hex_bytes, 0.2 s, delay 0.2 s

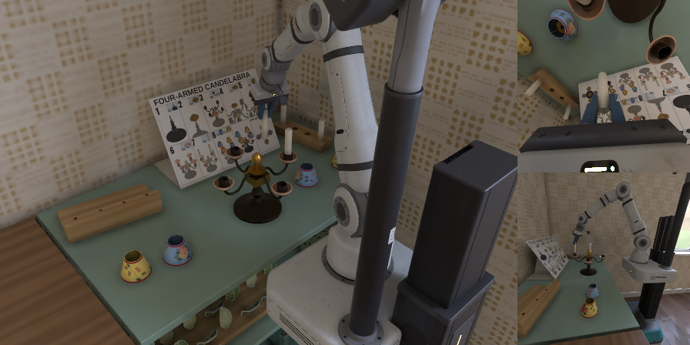R 15 702 1356, -15 94 32, -91 0 -42, 19. Base. Camera 928, 0 56 83, 100 1 0

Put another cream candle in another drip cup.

9099D56EB7CE7F675CDBA800800800
